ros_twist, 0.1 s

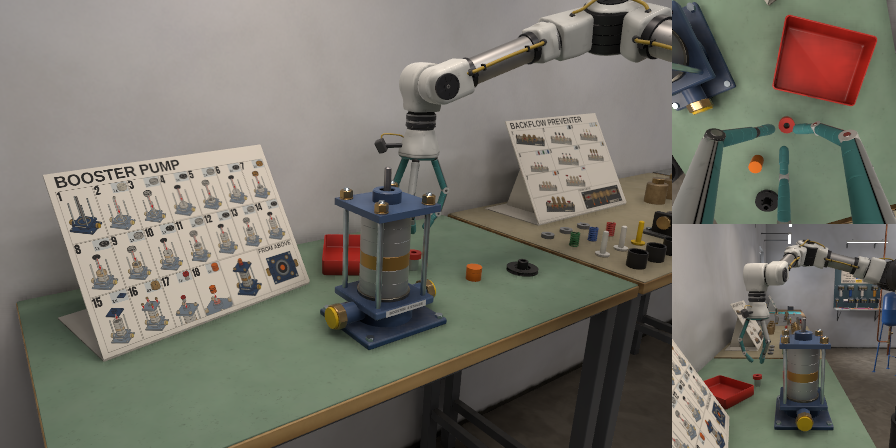R 617 4 102, 0 1 -100, 56 -83 -1, 32, tips 0 -22 199, 19 11 199, -20 11 199. Camera -149 811 458, 75 -58 -31, -61 -79 1

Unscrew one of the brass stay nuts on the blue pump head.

twist: {linear: {x: -0.041, y: 0.075, z: 0.218}, angular: {x: 0.01, y: -0.01, z: -0.12}}
gripper: {position: 0.028}
thumb: {thumb_x: 0.000, thumb_y: 0.025, thumb_z: -0.010}
index: {index_x: -0.036, index_y: -0.021, index_z: -0.010}
middle: {middle_x: 0.029, middle_y: -0.019, middle_z: -0.010}
